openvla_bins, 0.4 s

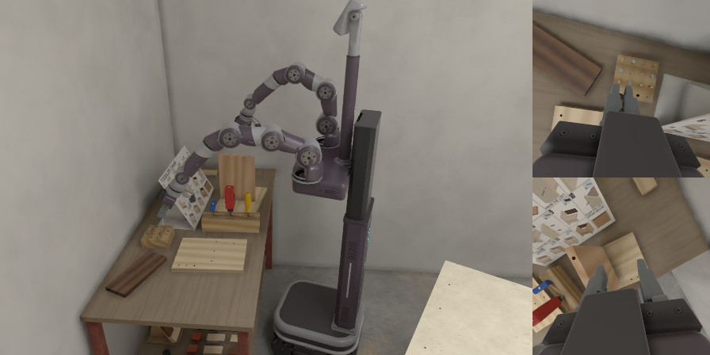R -146 -204 2198, -32 76 57, 45 -40 80, 50. L -459 160 1836, -51 76 41, 4 -45 89, 8. Base. Camera 1908, 0 -89 -45

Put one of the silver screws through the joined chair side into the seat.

128 128 129 128 128 128 136 128 127 128 128 128 128 0 128 129 128
